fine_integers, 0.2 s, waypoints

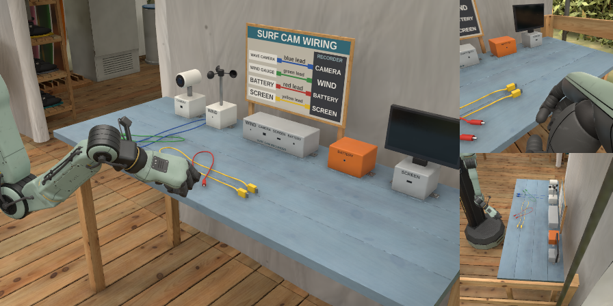R 532 -138 892, 25 53 -81, 91 -43 0, 10, tips 22 36 128, 24 77 130, 8 52 90, -13 48 80. Base. Camera 344 -1223 1491, 27 87 -42, 96 -29 0
53193,-13819,89238,-22873,-14534,-7447,1014,2224,3556,12850,2365,7728,13009,788,5232,8994,-1318,4843,8021,0,0,0

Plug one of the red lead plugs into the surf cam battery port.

53193,-13788,89232,-22878,-14536,-7440,1021,2214,3486,12847,2360,7745,13016,786,5235,9021,-1319,4910,7975,6664,522,1643
